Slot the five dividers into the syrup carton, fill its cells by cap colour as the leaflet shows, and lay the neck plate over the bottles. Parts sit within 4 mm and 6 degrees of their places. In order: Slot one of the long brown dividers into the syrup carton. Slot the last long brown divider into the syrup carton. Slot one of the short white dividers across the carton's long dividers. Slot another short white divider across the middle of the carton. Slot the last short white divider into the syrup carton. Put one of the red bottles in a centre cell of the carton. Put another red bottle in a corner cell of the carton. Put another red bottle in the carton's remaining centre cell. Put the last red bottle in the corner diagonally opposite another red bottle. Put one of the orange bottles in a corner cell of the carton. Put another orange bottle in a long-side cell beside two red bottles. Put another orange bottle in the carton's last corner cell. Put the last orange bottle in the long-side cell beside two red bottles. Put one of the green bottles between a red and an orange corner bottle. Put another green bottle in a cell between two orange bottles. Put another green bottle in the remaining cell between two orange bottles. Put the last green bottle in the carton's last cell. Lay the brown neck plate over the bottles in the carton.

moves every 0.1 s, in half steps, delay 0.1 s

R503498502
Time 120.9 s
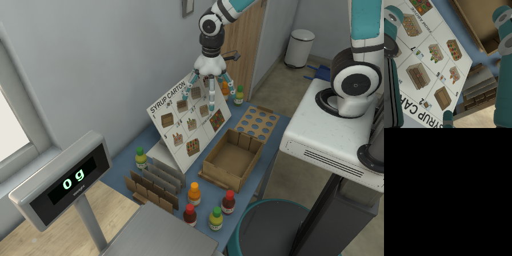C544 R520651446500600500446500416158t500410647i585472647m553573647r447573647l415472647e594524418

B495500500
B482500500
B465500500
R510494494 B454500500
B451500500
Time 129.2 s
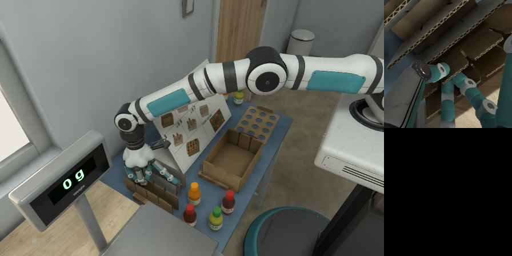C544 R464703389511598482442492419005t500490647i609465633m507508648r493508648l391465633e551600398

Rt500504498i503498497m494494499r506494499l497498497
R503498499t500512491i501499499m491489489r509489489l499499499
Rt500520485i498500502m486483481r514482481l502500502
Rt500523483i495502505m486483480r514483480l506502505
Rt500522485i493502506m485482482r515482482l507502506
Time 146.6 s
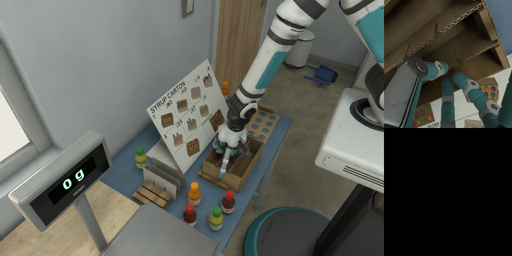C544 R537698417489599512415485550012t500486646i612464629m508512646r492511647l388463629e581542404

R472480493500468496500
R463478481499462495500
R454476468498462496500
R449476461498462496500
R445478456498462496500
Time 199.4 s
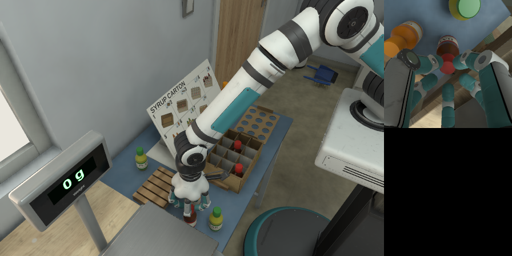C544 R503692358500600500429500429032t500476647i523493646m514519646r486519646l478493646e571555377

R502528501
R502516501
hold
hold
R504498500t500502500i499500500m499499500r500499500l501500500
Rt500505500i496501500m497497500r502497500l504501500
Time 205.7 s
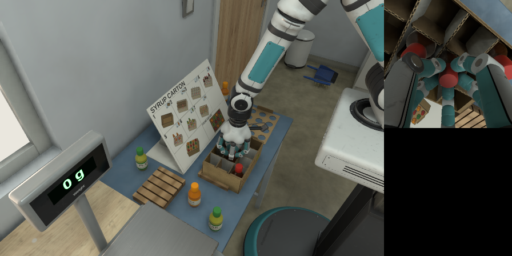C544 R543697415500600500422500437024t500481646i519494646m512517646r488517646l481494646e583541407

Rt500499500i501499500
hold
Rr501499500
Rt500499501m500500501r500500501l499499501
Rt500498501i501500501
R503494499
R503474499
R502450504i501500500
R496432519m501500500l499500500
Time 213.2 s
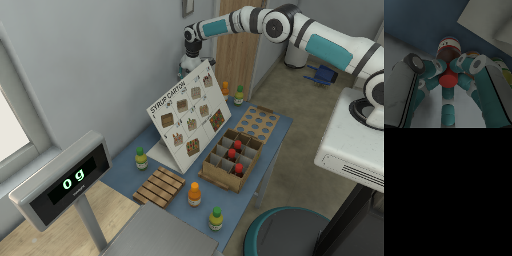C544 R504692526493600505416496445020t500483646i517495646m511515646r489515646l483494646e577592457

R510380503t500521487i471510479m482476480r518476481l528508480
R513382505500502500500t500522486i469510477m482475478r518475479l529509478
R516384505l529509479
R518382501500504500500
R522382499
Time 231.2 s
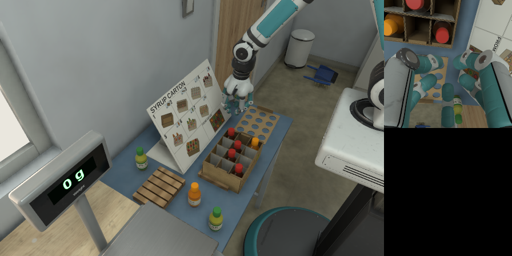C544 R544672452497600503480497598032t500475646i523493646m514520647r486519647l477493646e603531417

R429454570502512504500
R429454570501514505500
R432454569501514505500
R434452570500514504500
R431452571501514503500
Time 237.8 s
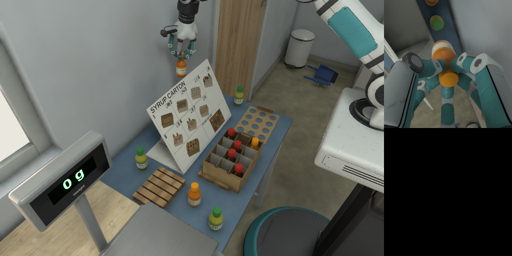C544 R495643503487599509529495595019t500482646i517494646m510515646r489514646l484495645e582556439

R518408437498510499500
R522424427498512499500
R526456416498514499500
R532488410500514500500
R537520408500514500500
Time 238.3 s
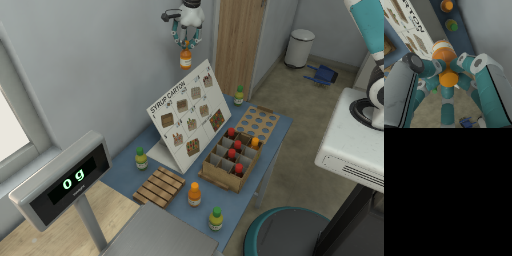C544 R501625484488599510540495592019t500482646i517494646m510515646r489514646l484495645e591540426

R542542411498514499500
R546558418498514499500
R547564423498512499500
R551568428500510500500
R552570431500510500500
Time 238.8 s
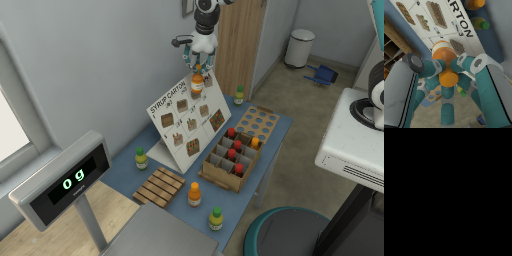C544 R512639462490599512550495586019t500482646i517494646m510515646r489514646l484495645e600531415

R554570432500510500500
R557568434498508499500
R559568435498508499500
R560568437499508502500
R561568438500508500500i471512477m483473477r520477479
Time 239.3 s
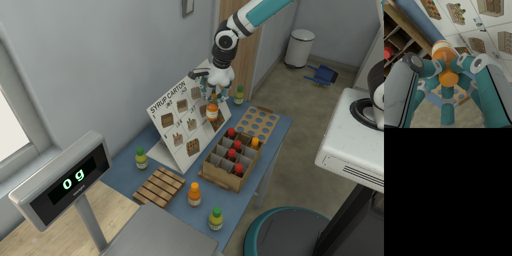C544 R526659444491599513558495582019t500482646i517494646m510515646r489514646l484495645e603529410

R560564440500508500500
R549554455500508500500
R536542470
R520524486
R507506495499502502500
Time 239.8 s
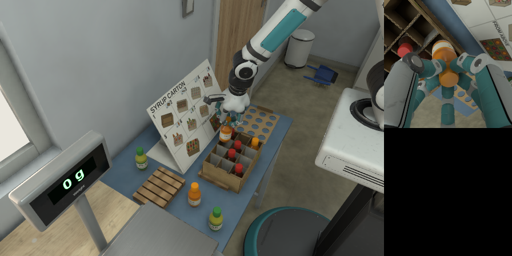C544 R539674432492599514562494578019t500482646i517494646m510515646r490514646l484495645e602529407

hold
hold
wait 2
R502498501
R502498504
hold
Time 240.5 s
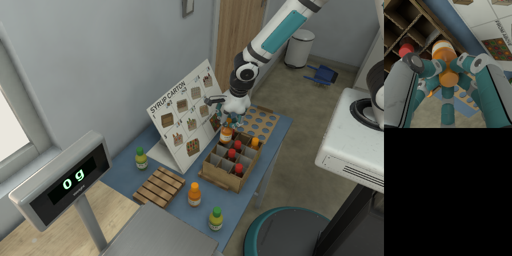C544 R539674432491599513563495578019t500482646i517494646m510515646r490514646l484495645e601529407

R502498501t500521486i471513477l526509481
R503498499
hold
R504502500498500499500
R504512500497500498500
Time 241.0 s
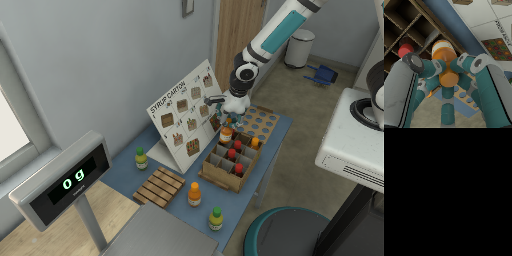C544 R539674432491599513563495578019t500483645i517494646m510515646r490514646l484495645e601529407

R504522500
R504524500
R503532499
R503550499
R503562499
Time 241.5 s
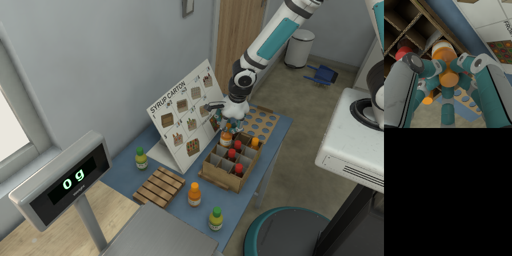C544 R539682432492599512563495578019t500483645i517494646m510515646r490514646l484495645e596532409

R502564501
R502554501
R504538500t500520487i471514477l526508482
R504522500500500500500t500511494i484508490m490485490r511487491l514504492
Rt500501500i499500500m500499500r500499500l501500500
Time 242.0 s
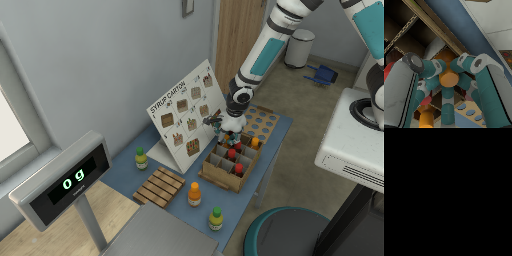C544 R539696432493599512563495578019t500483645i518494646m510515646r490514646l484495645e584541412

Rt500499500i500499500m501500500r500501500l499500500
Ri500500499
Rt500500499i500500499m500500499r500500499l500500499
Rt500500499i500500499m500500499r500500499l499500499
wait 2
Ri500501500
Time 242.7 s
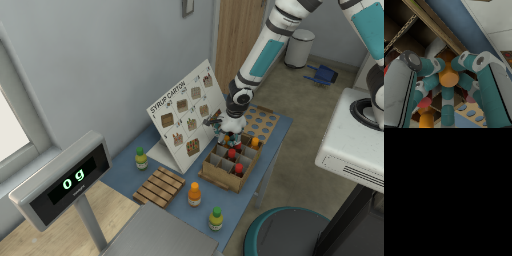C544 R539697432493599512563495578025t500480645i520493646m512517646r488516646l481494645e583542413

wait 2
R503476499
R502450501500498500500
R497432510500492500500
R490426522500486500500t500498500i502499500m502502500r498503500l498499501
R472426544500482500500t500497501l497499501
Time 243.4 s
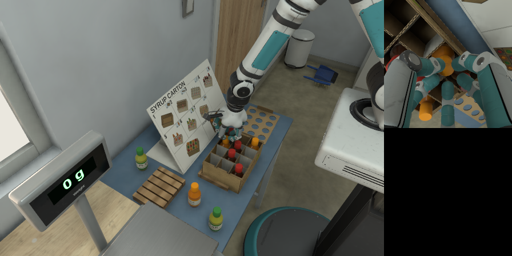C544 R539688432493599512561495579024t500480645i520494646m512517646r488516646l481494645e590537411

R458430564500480500500t500497501
R447436575500482500500t500498501i502499501r499502501l498499501
R441438577500484500500t500498501
R440440576500486500500l499500501
R439442573502488501500m500501500
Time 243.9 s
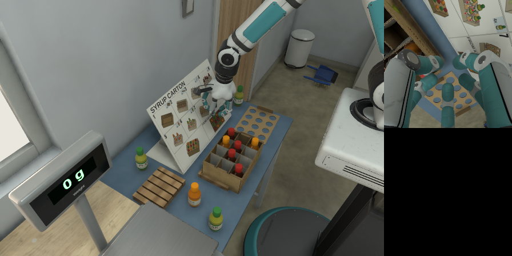C544 R526671448491599510547496588031t500477646i523493647m514519646r486519647l478493646e596533414

R435444571502490501500
R432444569502490501500
R429446567500490500500
R425448565501490503500
R422454563501490503500
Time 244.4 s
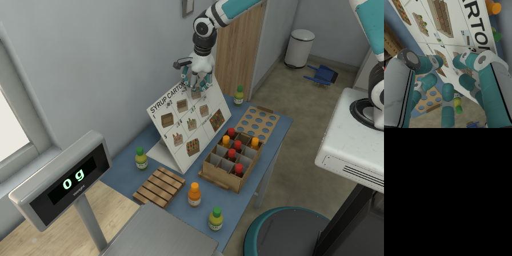C544 R508656467490599509538495592032t500476647i523493647m514520646r486520647l477493647e591539421

R419464559502490501500
R418488554502490501500
R423514545502492501500
R433548535501494503500
R446576524501494503500
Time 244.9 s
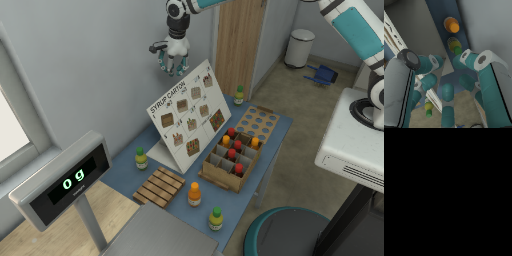C544 R486651481489599509530495595032t500476647i523493647m514520646r486520647l477493647e577555430

R466598515
R479606509
R488608505501498503500
R494604503
R499588502502498501500
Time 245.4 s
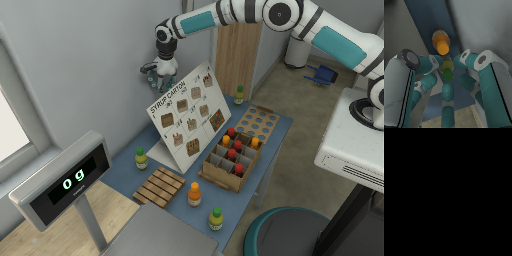C544 R476676485488599508527495596032t500476647i523493647m514520646r486520647l477493647e567575435

R502562501
R503532499
hold
hold
hold
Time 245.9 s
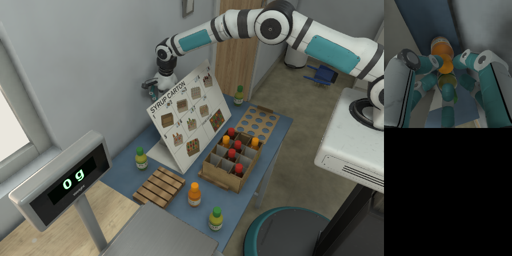C544 R475690485488599509526495596032t500476647i523493647m514520646r486520647l477493647e564584436

R504508500499500502500
R504516500
R504522500499500502500
R502522501
R503522499
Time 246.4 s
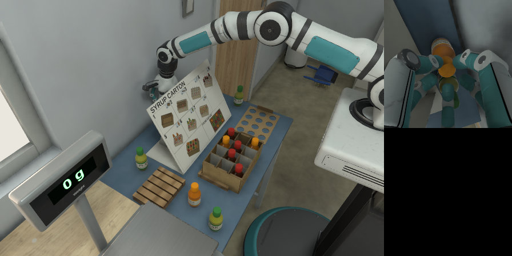C544 R475694485487599508526495597032t500476647i523493647m514520646r486520647l477493647e564586437

R503520499
R503512499
hold
hold
Rt500502500i498501500m500499500r501498500l502501500
Rt500505500i495502500m498496500r503496500l505502500
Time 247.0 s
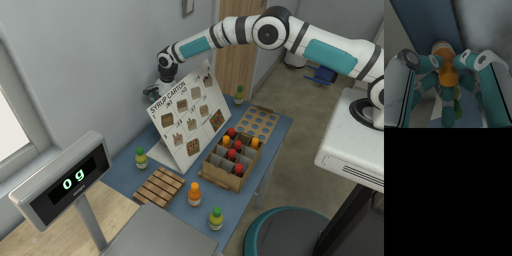C544 R475698485487599508526496597032t500476647i523493647m514520646r486519647l477493647e563588437

Rt500505500r503496500
Rt500505500i494502500m497496500r503495500l506501500
Rt500505500i494502500m497496500r504495500l506501500
Rt500504498i493502497m497495498r504494497l507502497
Rt500512492i481506488m489485489r512484488l518506488
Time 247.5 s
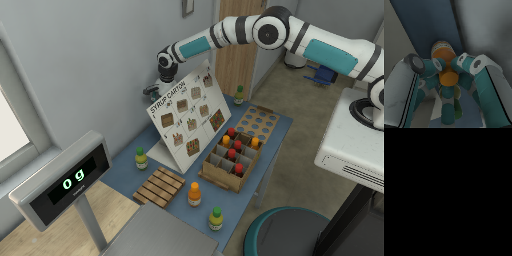C544 R475698485487599508526496597023t500481648i519494648m512517647r488516648l482494648e563588437

Rt500520486i471509478m483477480r518476478l528509478
Rt500522485i469510475m481475477r519474476l530510476
Rt500521487i470510477m482476480r519475478l530510478
Rl529510478
Rm483476480
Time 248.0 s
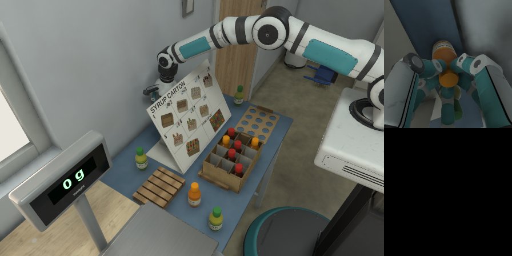C544 R475698485487599508526496597020t500483646i517495646m511515646r489514646l483495646e563589437

Rr519475478
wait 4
R504496500
hold
hold
hold
R503466499
R503436499
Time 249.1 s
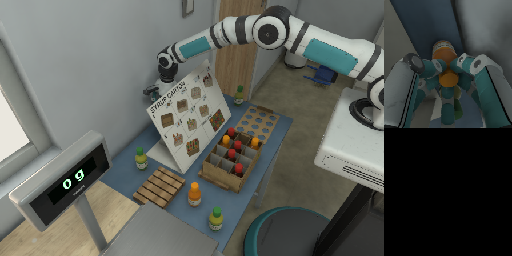C544 R475698485487599508526496597020t500483646i517495646m511515646r489514646l483495646e563588437

R502406497
R505396491
R503386488
R503388483
R504388481
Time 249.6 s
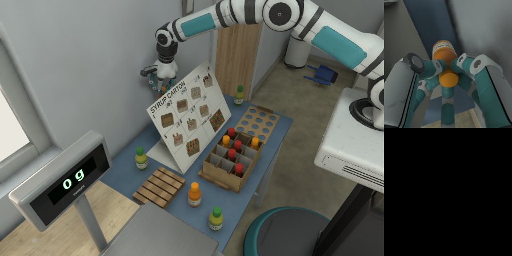C544 R475672483486599508526495597020t500483646i517495646m511515646r489514646l483495646e567573434

R504388477
R506390474
R509392468
R514394464
R518398457
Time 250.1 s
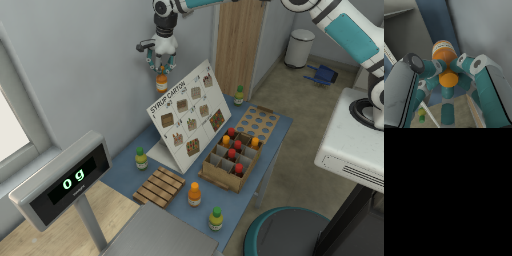C544 R476644476486599508526495597020t500483646i517495646m511515645r489514646l483495646e574558428

R526410448i470509478m484476480r519475477l529511478
R534426437
R546456429
R556488424
R562518425
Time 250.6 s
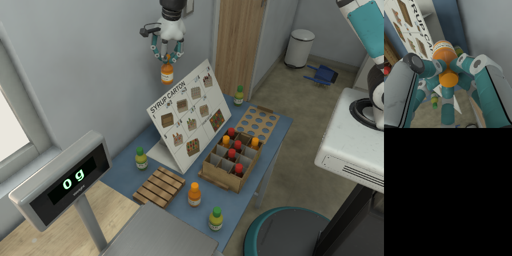C544 R485626460486599509526495596020t500483646i517494646m511515645r489514646l483495646e585542418

R562538425
R563554428
R561560431
R559564435
R558566436
